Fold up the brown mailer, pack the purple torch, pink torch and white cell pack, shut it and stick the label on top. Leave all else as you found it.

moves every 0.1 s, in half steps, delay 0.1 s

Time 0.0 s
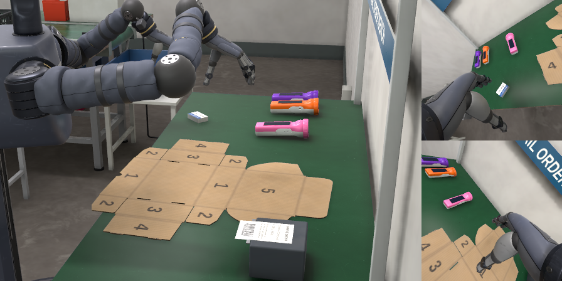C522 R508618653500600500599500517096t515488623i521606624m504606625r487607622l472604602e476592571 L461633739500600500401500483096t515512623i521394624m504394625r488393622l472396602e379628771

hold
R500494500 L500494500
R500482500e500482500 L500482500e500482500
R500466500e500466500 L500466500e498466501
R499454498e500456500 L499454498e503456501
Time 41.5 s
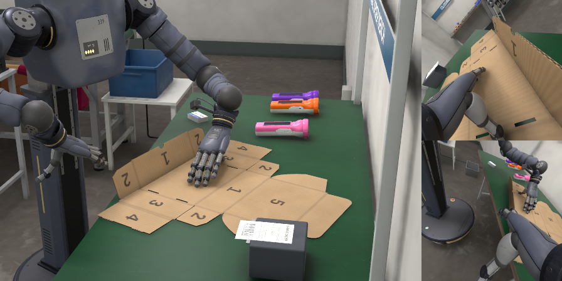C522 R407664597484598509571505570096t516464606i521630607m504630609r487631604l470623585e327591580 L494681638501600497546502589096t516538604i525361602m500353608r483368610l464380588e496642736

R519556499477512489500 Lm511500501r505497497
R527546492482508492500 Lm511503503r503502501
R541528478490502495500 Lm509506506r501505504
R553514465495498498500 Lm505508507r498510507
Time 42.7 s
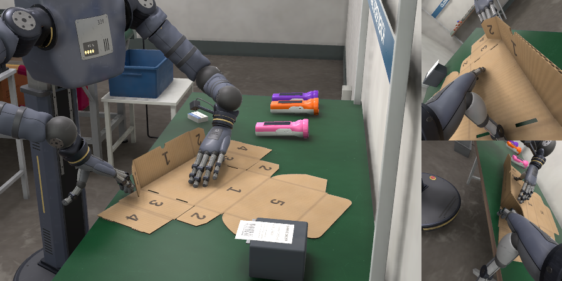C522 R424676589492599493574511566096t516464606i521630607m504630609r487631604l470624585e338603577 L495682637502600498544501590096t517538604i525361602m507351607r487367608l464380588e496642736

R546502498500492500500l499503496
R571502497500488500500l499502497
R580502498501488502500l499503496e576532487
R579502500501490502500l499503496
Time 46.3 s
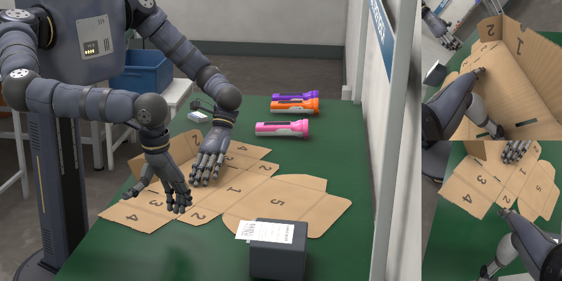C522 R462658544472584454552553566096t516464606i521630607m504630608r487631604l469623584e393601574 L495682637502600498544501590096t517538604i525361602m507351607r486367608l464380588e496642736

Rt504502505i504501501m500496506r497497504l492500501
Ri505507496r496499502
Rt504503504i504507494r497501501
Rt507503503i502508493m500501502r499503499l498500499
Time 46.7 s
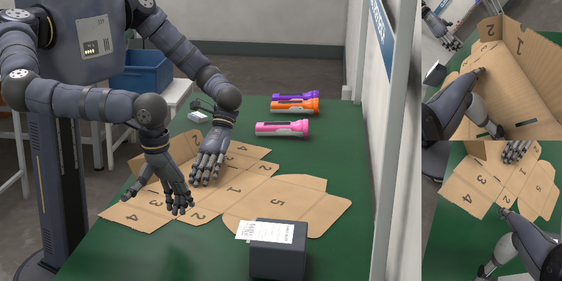C522 R462658544472584454552553566096t519466611i526634605m504627613r484629607l462624585e393601574 L495682637501600498544501590096t517538604i525361602m507351607r486367608l464380588e496642736

Rt508502502m500503501r499503499l499501498
Rt507501501i500503498m500504500r499503499l499502497
Rt511500499i500503498m500504499r499503499
Rt512499498i500503498m500505499r500504498l499503496
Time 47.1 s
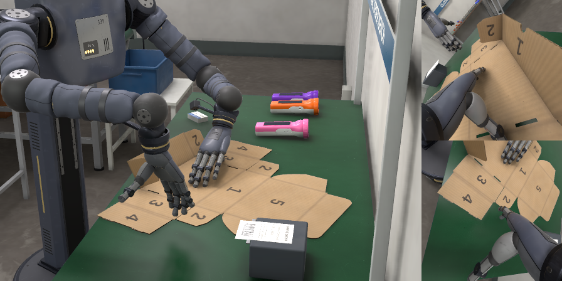C522 R462658544472584454552553566096t528468613i527641599m504631614r483634605l462623585e393601574 L495682637501600498544501590096t517538604i525361602m507351607r486367608l464380588e496642736

Rt511499498i500502498m500505499r500504498
Rt511500497m500504498r500504497
Rt514500496m500505498r500504497
Rt512500496r500504497
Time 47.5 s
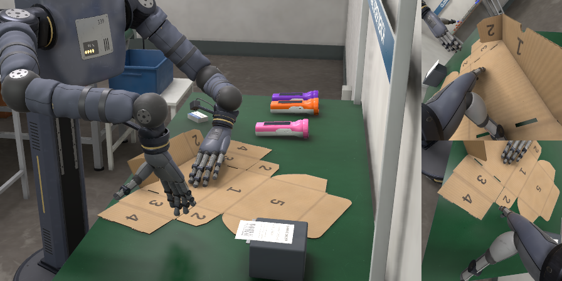C522 R462658544472584454552553566096t543468611i527643597m504637612r483639602l461626582e393601574 L495682637501600498544501590096t517538604i525361602m507351607r486367608l464380588e496642736

Rt509500497m500504498r500503497
Rt509500497m500504498r500503497
R505506496t509500497m500504498
R507508495t510500495m500503498
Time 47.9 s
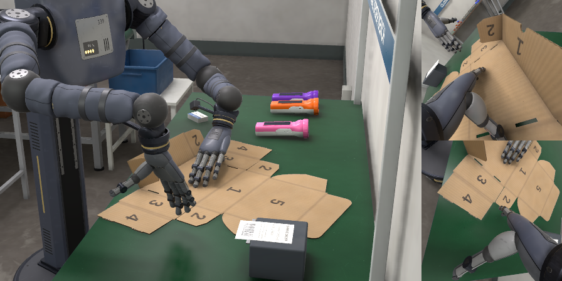C522 R462658544472584454552553566096t558471608i527643597m504643610r483644598l461626582e393601574 L495682637501600498544501590096t517538604i525361602m507351607r486367608l464380588e496642736

Rt511497492m500504498
Rt512496490
Rt511499492m500503498
Rt511500491m500504497
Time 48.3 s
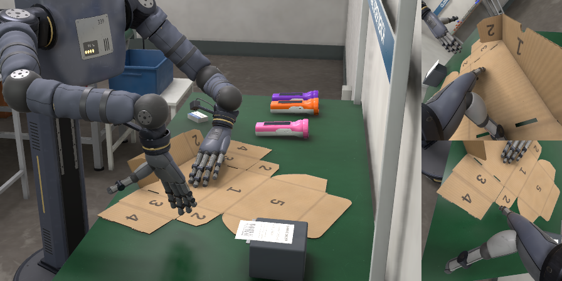C522 R462659544472584454552553566096t573473601i527643597m504648607r483644598l461626582e394601574 L495682637501600498544501590096t517538604i525361602m507351607r486367608l464380588e496642736

R503522497502500499500t511500491m500504497
R505552496t510501492m500504497
R506564498t508501493m500502498
R507550502t509500490
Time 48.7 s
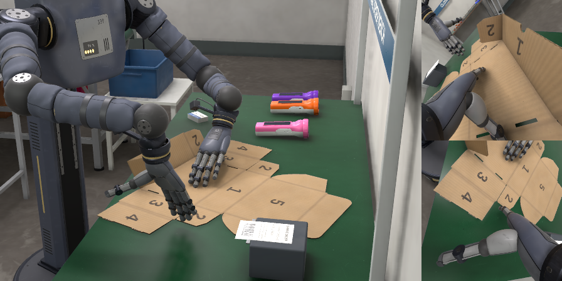C522 R463665544472585455553553567096t586477592i527643597m504653603r483644598l461626582e394603575 L495682637502600498544501590096t517538604i525361602m507351607r486367608l464380588e496642736

R509528507t509501489
R514514514t510503489m500501499
R518514519t508503490m500502497
R518512521t506503493m501503496
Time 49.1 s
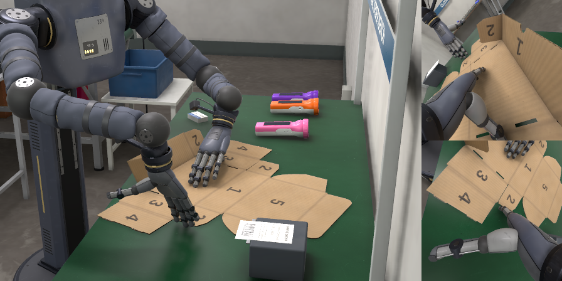C522 R464669546473586455553551567096t598478579i527643597m504653603r483644598l461626582e395606576 L495682637502600498544501590096t516538604i525361602m506351607r486367608l464380588e496642736

R513518517506502498500t506503493m501504495
R503532508515504490500t505503495m501508491
R498542501522504485500t505503493
R496544500526504484500t507504489
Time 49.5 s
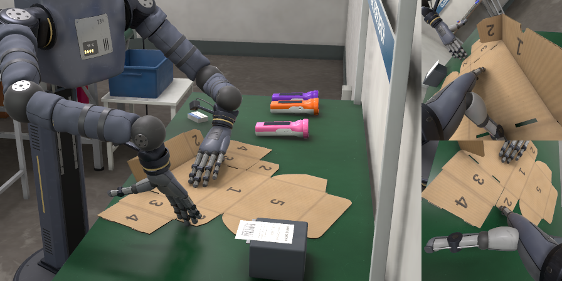C522 R464671548479591464559541569096t606483571i527643597m504647608r483644598l461626582e393608576 L495682637502600498544501590096t516538604i525361602m506351607r486367608l464380588e496642736

R499544503525506482500t506504489
R503540508525506482500t505503490m502510488
R503534509525504482500t505503490
R505524513523504481500t504503492m502510489
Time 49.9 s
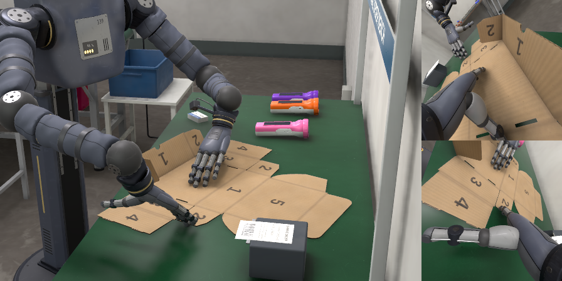C522 R463678548494599484568516572096t613488559i527643597m504646609r483644598l461626582e388614576 L495682637502600498544501590096t516538604i525361602m506351607r486367608l464380588e496642736

R509512518523504481500t504503489
R513502523524504478500t503501485m504511489e485514501
R520496531523504476500t503503485m505511489l500499501
R528494541521502477500t503504488m506511490
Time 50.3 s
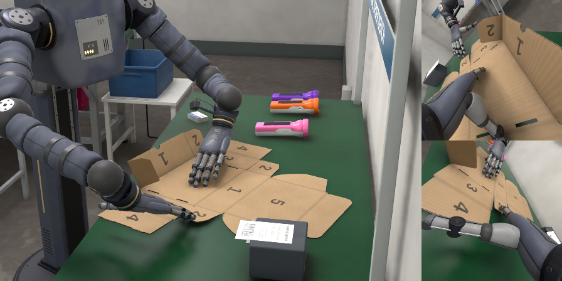C522 R463680550510599501573492568096t619495545i527643597m503642612r483644598l461626582e384618577 L495682637502600498544501590096t517538604i525361602m506352607r486367608l464380588e496642736

R532492546519500482500m507511489l501499501
R535494549514498486500t501503493i501496505m506510489l501499502
R529498538506498493500t501501494i503492510m504510488
R516506520500498500500i504491511m501510488
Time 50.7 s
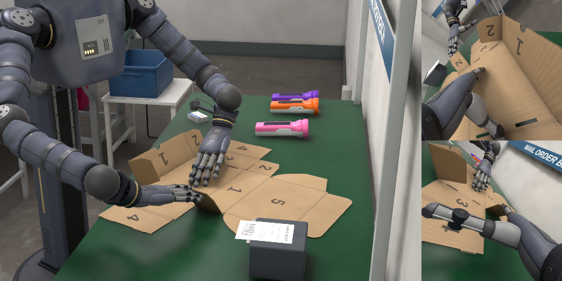C522 R469676560526595515571471564096t622501535i526650588m507650605r483644598l462624584e381622579 L495682637501600498544501590096t517538604i525361602m507351607r486367608l464380588e496642736

Ri505491511m498509489l500500499
Rt499496497i504491511m493506493l499501498
Ri499497504m491501499l500500499
Ri496501499m491495506l500499501 L496538506
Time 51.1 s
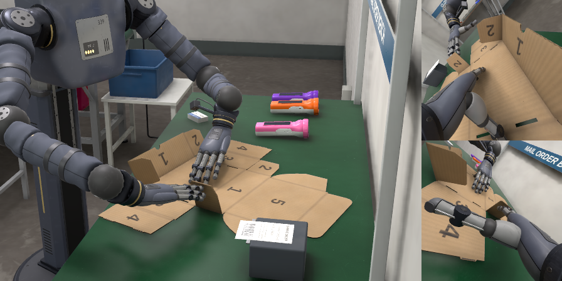C522 R470677562525596515571471565096t623503533i531641600m504659595r483644598l461624583e381623579 L495682637501600498544501590096t517538604i525361602m507351607r486367608l464380588e496642736

R508494504491498510500i496503497m495492510
R518482513482496521500m502493509
R529472527477494525500m510495506
R538472539476494526500m511502497
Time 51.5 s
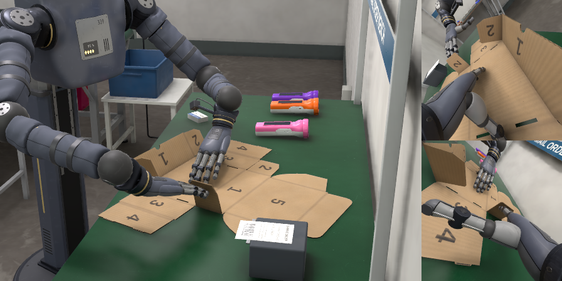C522 R472673564515599507572485568096t622501531i527643597m499651605r483644598l462623585e381621578 L495682637502600498544501590096t517538604i525361602m507352607r486367608l464380588e496642736

R541484547476494526500m511504494
R543500546479492523500m510504494
R538518539481492518500m505506492e550486507
R531532533484496514500m497505493
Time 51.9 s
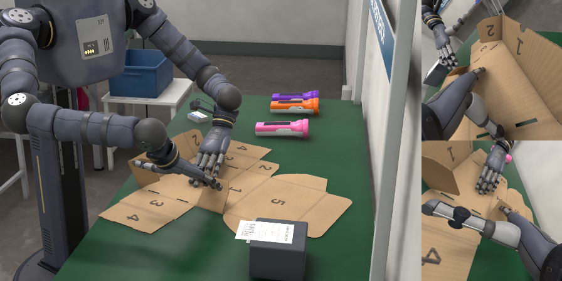C522 R479671573497599489568510572096t622501531i527643597m512653601r483644598l462623585e390615577 L495682637501600498544501590096t517538604i525361602m507352607r486367608l464380588e496642736

R523540521489498510500m489504495 L496538506
R515542512494498507500m489500502
R508532504497498503500m489496505
R504518499m490496506
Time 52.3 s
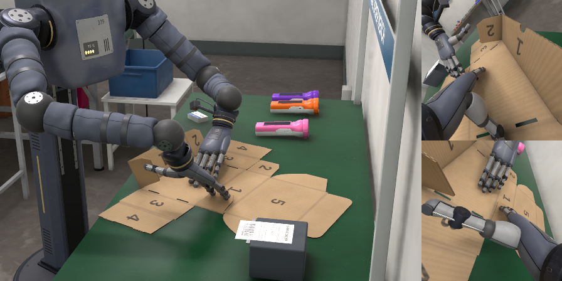C522 R483677578492598482566519573096t622501531i526644597m503658595r483644598l462623585e397616580 L495682637502600498544501590096t517538604i525361602m506352607r486367608l464380588e496642736

Ri500500499m491493509
Ri502502497m495493509
R497492486501502504500i503502497m498490512
R486462473506506498500i501500499m501492510
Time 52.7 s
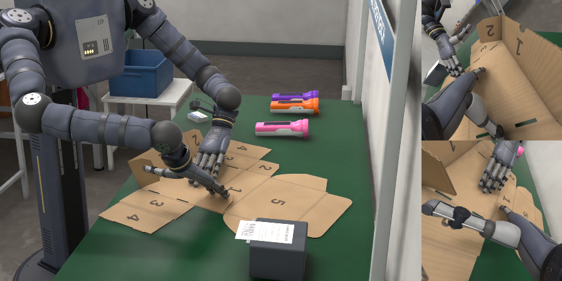C522 R482677578494598483566516574096t622501531i527645595m501656598r483644598l462623585e397616580 L495682637502600498544501590096t516538604i525361602m506351607r485367608l464380588e496642736

R473452455512508491500i500499502m506496504
R459462443518506485500i499499502m509504495
R450482433520506484500m504504495
R444496429516506486500i499499501m500505495
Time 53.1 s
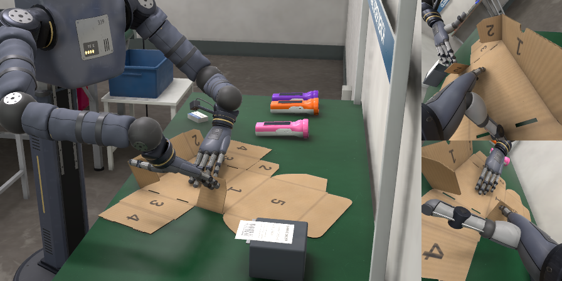C522 R474668567504600496570500571096t622501531i527644596m507651606r483644598l462623585e385615576 L495682637502600498544501590096t517538604i525361602m507351607r486367608l464380588e496642736

R436500436507500495500m498505494e451490488
R427500448493494509500m498504495
R423496458481492518500m499501498
R419496466477492524500
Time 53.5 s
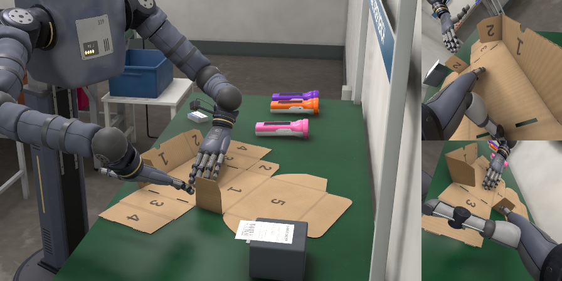C522 R460667556503600494569502573096t622501531i527643597m505655600r483644598l462623585e377613574 L495682637501600498544501590096t517538604i525361602m507352607r486367608l464380588e496642736

R420496468477490525500m500498502
R422496469477490525500m500499501
R423496471476490526500
R426496472475490524500
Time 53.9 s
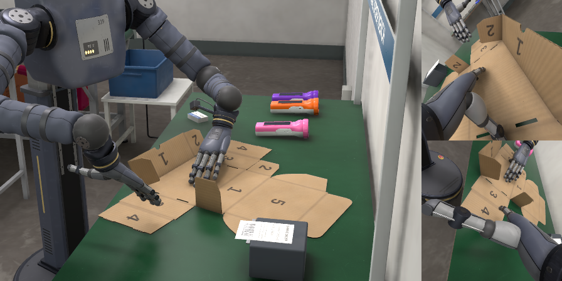C522 R441665549486596476561528574096t622501531i527643597m505653602r483644598l462623585e366607572 L495682637501600498544501590096t517538604i525361602m507352607r486367608l464380588e496642736

R426498474475490524500
R428498478477490525500
R451500484485492518500
R484502491495498508500
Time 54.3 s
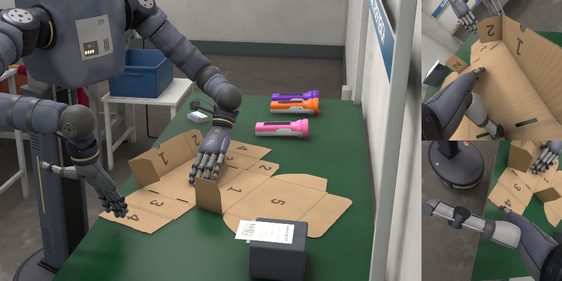C522 R423663544473586457548551572096t622501531i527643597m505653602r483644598l462623585e357603572 L495682637501600498544501590096t517538604i525361602m507352607r486367608l464380588e496642736

R500504496499500503500
R506504498
hold
R508514499
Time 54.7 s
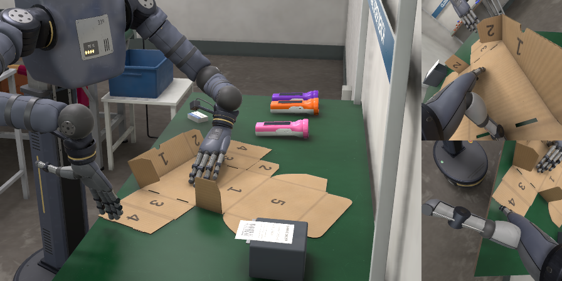C522 R422663543471585456547553571096t622501531i527643597m505653602r483644598l462623585e355602572 L495682637501600498544501590096t517538604i525361602m507351607r486367608l464380588e496642736

R513530500501500502500e513504500
R511534500
R509528501
R509520507
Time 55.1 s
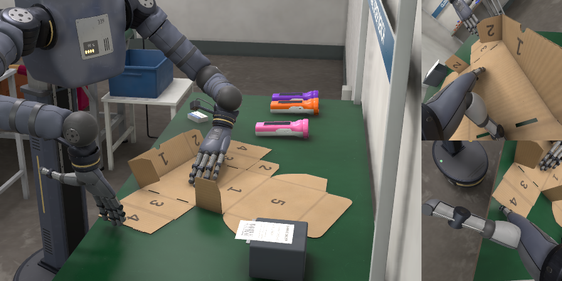C522 R424668544471585456546553571096t622501531i527643597m505653602r483644598l462623585e357603572 L495682637501600498544501590096t517538604i525361602m507352607r486367608l464380588e496642736

R514510514
R518508519m499501499
R520508518m499502499
R513518512509498497500
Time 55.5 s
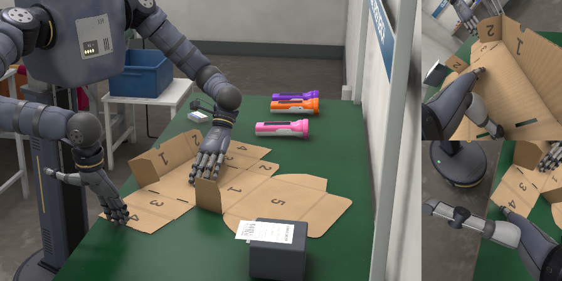C522 R426668547472585456547552571096t622501531i527643597m505648608r483644598l462623585e358604572 L495682637502600498544501590096t517538604i525361602m507352607r486367608l464380588e496642736

R504532500522498490500m497508491
R500542494527498486500m497510489
R502544493528498483500m497510489
R503542497528500483500m498511489
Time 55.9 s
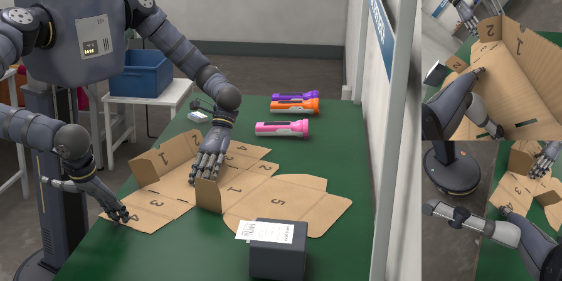C522 R425673547482594471552534579096t622501531i527643597m504645610r483644598l462623585e357606572 L495682637502600498544501590096t516538604i525361602m507352607r486367608l464380588e496642736

R506538500529500485500
R510530503529498485500
R514520508528498483500m498506493
R516508515528498483500m499505495
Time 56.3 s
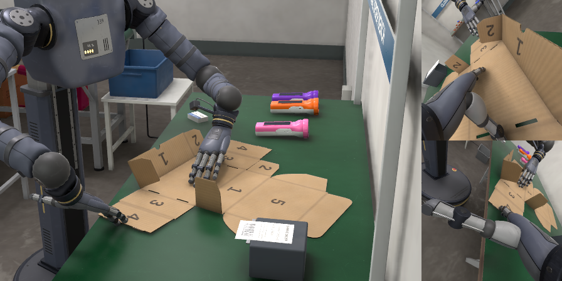C522 R425679546496600494555507583096t622501531i527643597m504644613r483644598l462623585e358610574 L495682637502600498544501590096t517538604i525361602m507352607r486367608l464380588e496642736

R520500518530498483500m500505495
R523496521529498481500m502505495r499501499
R526496531529498481500i500499501m503505495r499500500
R532496539528500483500i500498502m503505495r499499502e513516506
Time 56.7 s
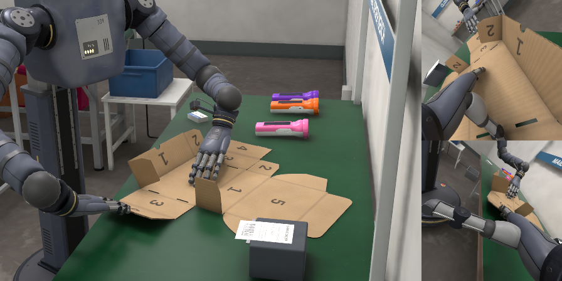C522 R428678551511598516554480582096t622501531i527645595m504642614r483645597l462623585e362615575 L495682637502600498544501590096t517538604i525361602m507352607r486367608l464380588e496642736

R536498546527500486500i500497504m503505495r499497504e510516505
R528500536517498489500i500496505m501505495r500496505
R517502517507498495500i500495506m499505495
Ri500494506m497505495r501497504l499500500
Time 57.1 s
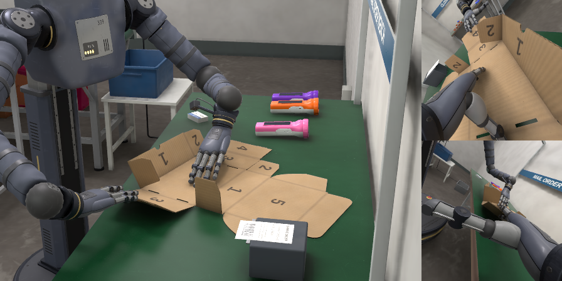C522 R433677559521593532551462577096t622501531i527644596m506634620r481644598l462623585e364618576 L495682637502600498544501590096t517538604i525361602m507352607r486367608l464380588e496642736

Rm495505496r502498502l498500501
Rm494505496r502501498l497499502
R497496486490498508500i500501499m493505496r503504495l496500500
R482484462478498517500i500504496m494506496r503504495l497500500
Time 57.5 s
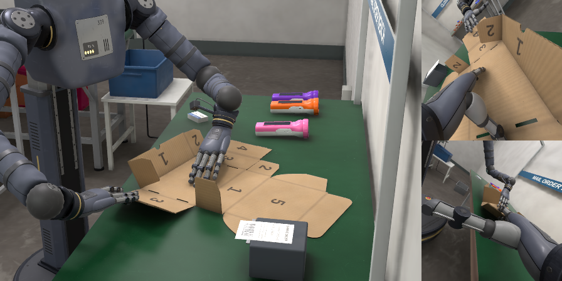C522 R433676558519593530551464578096t622501531i527639601m501631622r483644599l459623586e364618576 L495682637501600498544501590096t517538604i525361602m507352607r486367608l464380588e496642736

R474480448471500519500m498506496r501504495l498503496
R472484448471500519500m505506496r498504495l502503496
R476498458475500518500i500501499m510505496r497503496l503503497
R483514466478500515500m510505496r498501499l504500501
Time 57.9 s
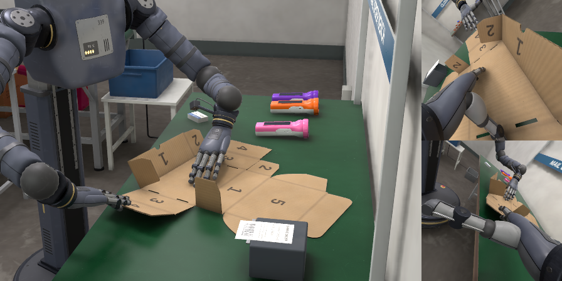C522 R427673549507599511554486583096t622501531i527643597m502637619r484648594l458625583e361612574 L495682637502600498544501590096t517538604i525361602m507352607r486367608l464380588e496642736

R489528476480500514500m504505495r499498502l503498503 Lm497502502r498502503
R497532486483498511500m498505496l501499501 Lm494503502r498505505
R508528504488500509500m496505496r500498502 Lm493503502r497505505
R520520520493500505500m497505495r500498502l500499500 Lm494503502r497508506
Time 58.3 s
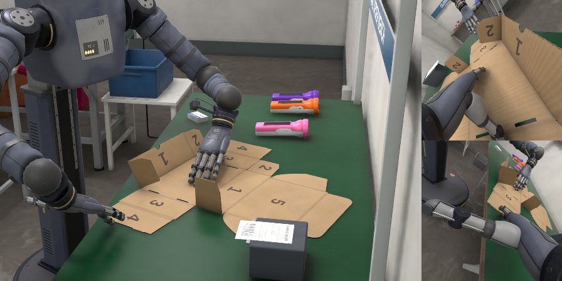C522 R424678544498600497554503584096t622501531i527643597m507640616r482646596l461624584e360611573 L495682638502600498545501590096t516538604i525361602m503351606r484366608l464380588e496642736

R523514528504500499500m498505495l500499501 Lm496506505r499510507
R524512530514500493500m498505495 Lm499507506r501510507
R528518535523498487500m497505495
R534522539528498483500m497505496e520522508
